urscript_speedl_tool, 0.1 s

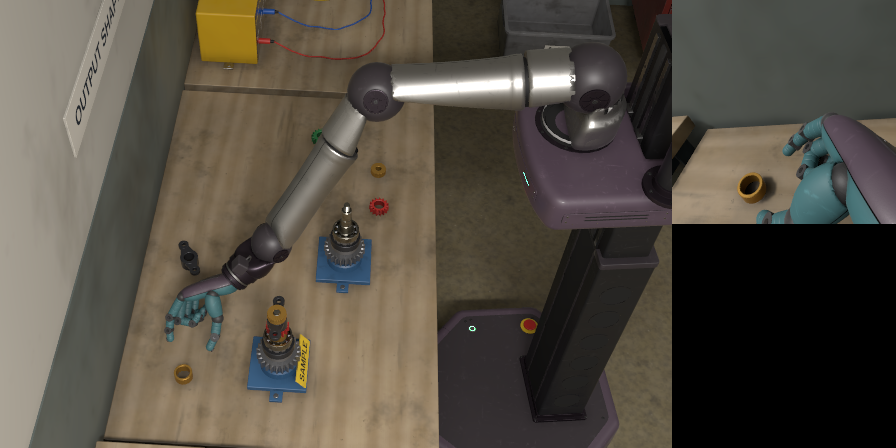R -237 1484 893, -18 67 -72, -97 0 24, 41, tips 15 8 124, 15 85 125, 6 43 74, -10 40 66, -22 39 60. Base. Camera 1536, 2 78 62, 100 -2 0

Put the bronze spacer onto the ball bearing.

speedl(in_tool([0.013, 0.002, 0.106, -0.01, 0.04, -0.01]), a=5)
rq_move(165)
set_thumb([0.000, 0.000, 0.000])
set_index([0.000, 0.000, 0.000])
set_middle([0.000, 0.000, 0.000])
set_ring([0.000, 0.000, 0.000])
set_little([0.000, 0.000, 0.000])
set_base([0.000, 0.000, 0.00])
